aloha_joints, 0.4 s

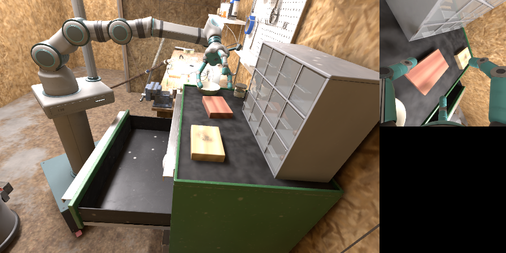R joints -55 53 19 22 -50 88 155, 663 466 428, 61 -45 -65, -26 -89 38, 139, tips 0 -79 179, 68 40 179, -68 40 178. Camera 1098 -174 693, -55 62 -56, 70 71 10
[-0.959, 0.926, 0.340, 0.392, -0.864, 1.536, 2.702, 0.75, 0.000, -0.079, 0.179, 0.068, 0.040, 0.179, -0.068, 0.040, 0.178]

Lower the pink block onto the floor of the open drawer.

[-0.946, 0.918, 0.357, 0.400, -0.868, 1.512, 2.706, 0.72, 0.000, -0.073, 0.179, 0.065, 0.038, 0.179, -0.065, 0.038, 0.178]
